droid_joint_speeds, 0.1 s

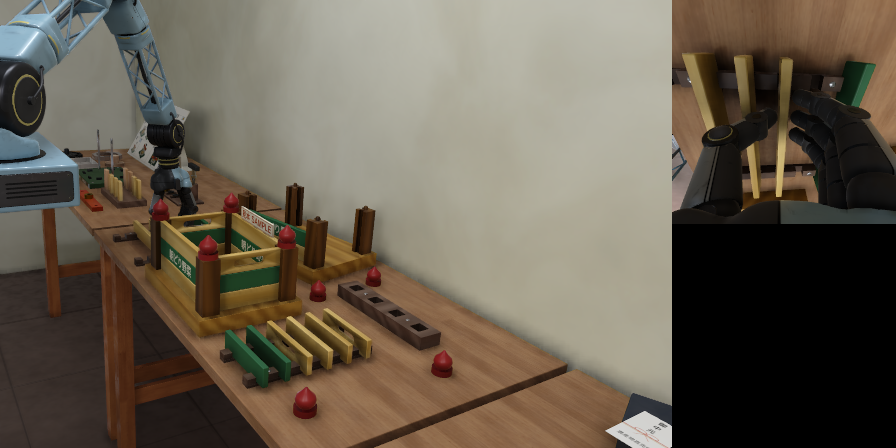R joints -49 56 -8 100 9 21 37, 574 450 53, 8 0 -100, 100 -2 8, 17, tips 0 -21 176, 30 19 178, 0 19 178, -30 19 179. Torso joints 666. Base. Camera -97 -1284 648, 57 77 -30, 82 -57 7

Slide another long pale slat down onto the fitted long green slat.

[-0.01, 0.01, 0.00, -0.01, 0.00, 0.00, 0.00, 0.89, 0.000, 0.000, 0.000, 0.000, 0.000, 0.000, 0.000, 0.000, 0.000, 0.000, 0.000, 0.000, -0.001, 0.000, 0.000, 0.00]
